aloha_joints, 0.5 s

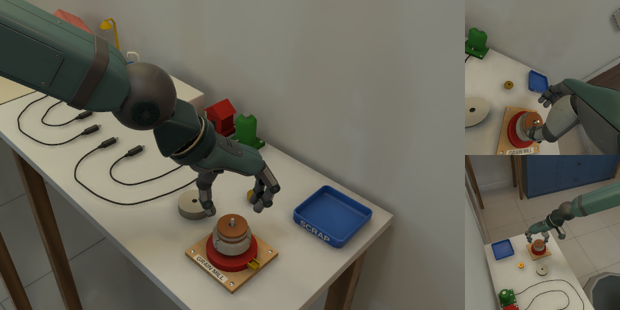R joints 0 21 103 18 0, 644 12 98, 0 0 -100, 100 -1 0, 53, tips 15 13 124, 24 81 125, 6 81 125. Torso joints 491. Base. Camera 510 -467 577, 21 76 -61, 97 -25 2
[0.005, 0.372, 1.805, 0.317, 0.002, 0.56, 0.015, 0.013, 0.124, 0.024, 0.081, 0.125, 0.006, 0.081, 0.125, 0.491, 0.000, 0.000, 0.000]

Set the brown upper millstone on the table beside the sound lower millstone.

[0.026, 0.400, 1.856, 0.239, 0.000, 0.45, 0.015, 0.019, 0.124, 0.024, 0.076, 0.125, 0.006, 0.077, 0.125, 0.491, 0.000, 0.000, 0.000]
